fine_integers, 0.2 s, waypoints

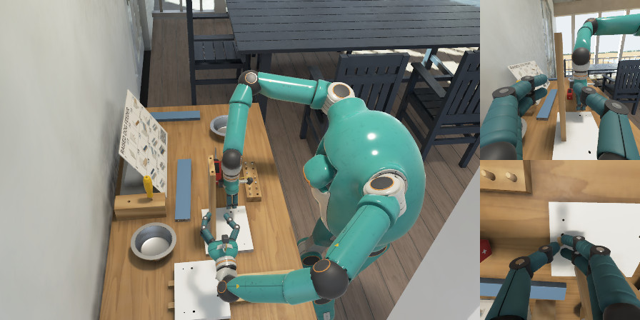R 440 -86 66, 1 0 -100, -10 100 0, 0, tips 0 -8 146, 12 10 148, -12 8 147. L 506 143 265, 7 -99 11, -99 -8 -11, 40, tips 0 29 145, 12 -27 146, -12 -28 146. Base. Camera 568 958 1283, -11 -72 -68, -99 12 4
43996,-8621,6623,-1493,31324,-56,0,0,-833,14564,1152,972,14771,-1152,765,14673,50640,14340,26501,11279,-11681,13976,3959,0,2906,14498,1151,-2743,14646,-1152,-2783,14622,0,0,0

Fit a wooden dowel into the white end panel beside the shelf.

43691,-8067,5923,-1560,31342,-85,0,0,-593,14459,1151,651,14660,-1151,776,14670,50601,14326,26510,11329,-11689,13929,3968,0,2897,14494,1151,-2732,14635,-1151,-2745,14611,11,0,1
